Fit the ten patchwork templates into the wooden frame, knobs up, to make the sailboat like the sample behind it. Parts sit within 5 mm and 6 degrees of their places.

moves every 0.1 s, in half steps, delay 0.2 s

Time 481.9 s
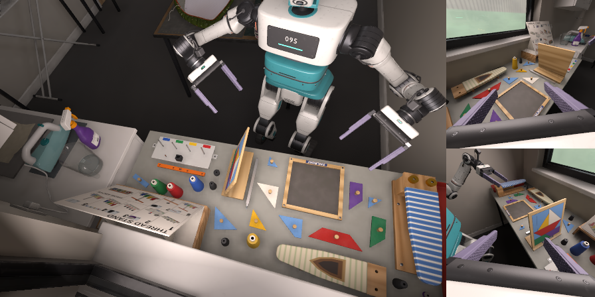C561 R479687403556564447425513436128e433687500 L588697341422547458447486583128e663712424

hold
B504500500
B515500500
B530500500
B543500500
B552500500
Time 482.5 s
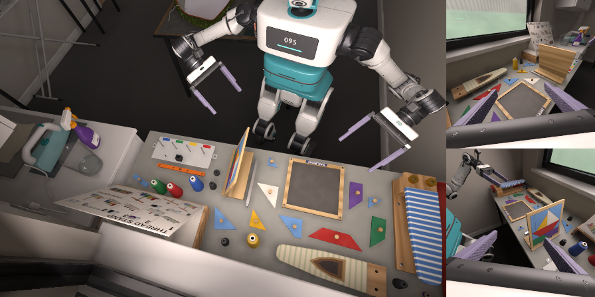C561 R475686396556564447425513436128e429687495 L583697334422546458447486583128e659712419

B557500500
B557500500
B553500500
B546500500
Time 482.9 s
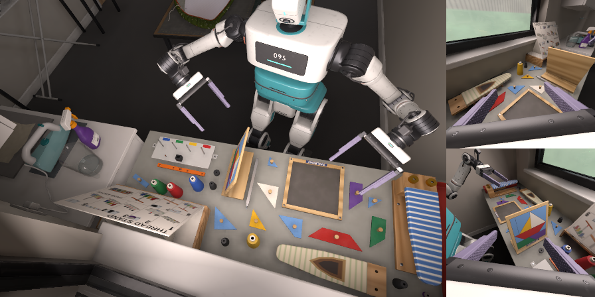C561 R463687377556564447425513436128e416687474 L571697315422547458447486583128e646712398

B535500500
B520500500
hold
hold
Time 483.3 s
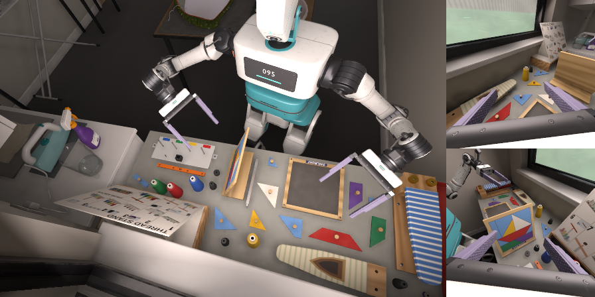C561 R454687363556564447425513435128e408687460 L562698301422547458447486583128e638712385

hold
hold
hold
hold
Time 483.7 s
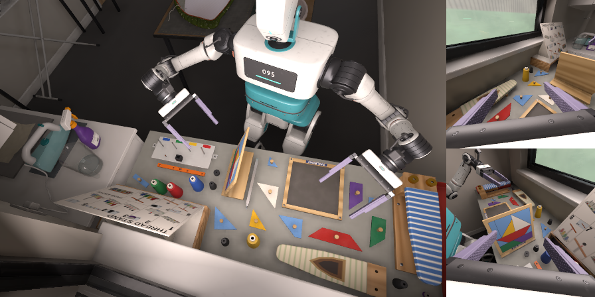C561 R455687364556564447425513435128e408687461 L563697302422547458447486583128e638712385

R493504499500504500460 L491504495501496497460
R481510497501512502460 L479512487502492495460
R466518497502522504460 L462520477504488490460
R452528494504530505460 L446530470506482484500
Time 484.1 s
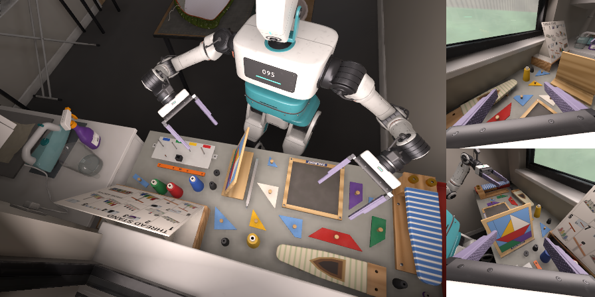C561 R453688364554564445422513439114e408687462 L561699301424549456444486582128e639711384

R438536491504534505460 L431538466506480484460
R429540491504534505460 L422544468506480484460
R432536492504532505477 L427540476507480486466e501440404
R440532492504528505500 L437536485508482488500e488446410
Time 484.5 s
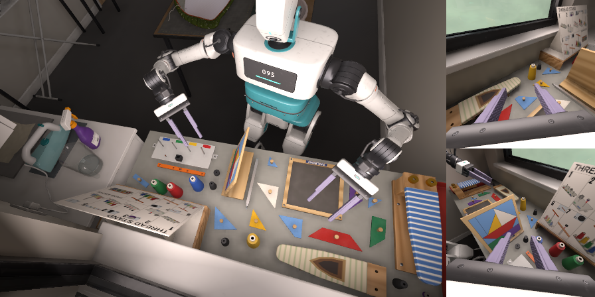C561 R438696362534568435408511463030e408685471 L544708293439561449430490571045e641703368

R446530495504526505500 L442534490508484488500
R445530493504526505500 L443534493506486489500e444498424
R443532493504526505500 L445536497507486491500e425528440
R441532494503526503500 L440536501509484490500
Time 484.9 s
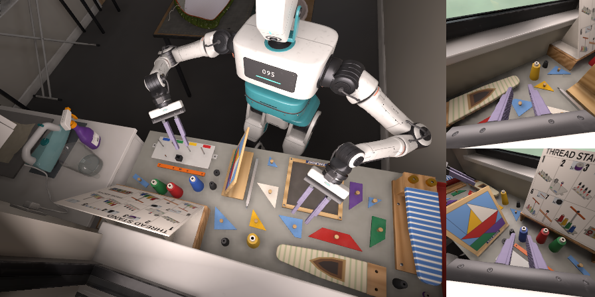C561 R425703360519571432402509482030e409683475 L532716291452569446421493561042e634696349

R432536494505530502500 L428540510512482486500
R423542491506534504500 L418548521514480486500
R420544490506538504500 L415550531514480488500e375522461
R421544492508538503500 L420548536514480488500e392492459
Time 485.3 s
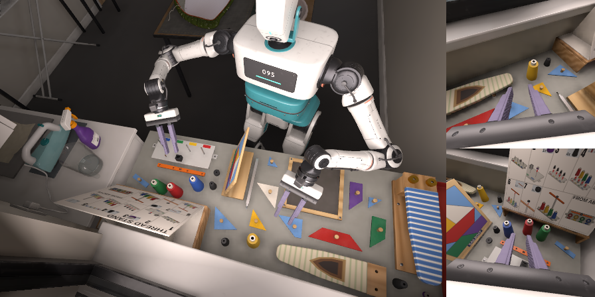C561 R410711359501574433400506506030e409684476 L515726294467578446413496549042e607707338

R419544493508538503500 L434542534512482488500e407480465
R416544492508538503500 L448538532513484490500e427480476
R419544493507536501500 L469530524510490494500e455486486
R419542493507536501500 L484520513506494498500e477492492
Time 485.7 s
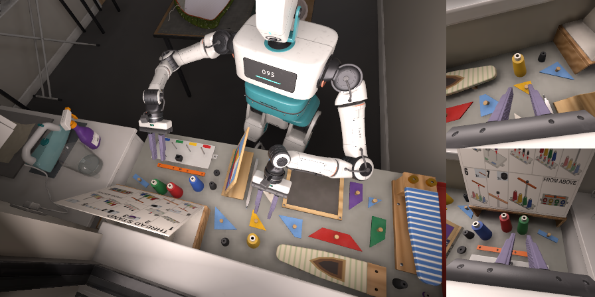C561 R391721357481578440406504535030e409688470 L502734301481585450407500536042e586704331

R421544492507538501500 L494510507
R423542493507538501500
R435538495506534500500
R448534496506530500500
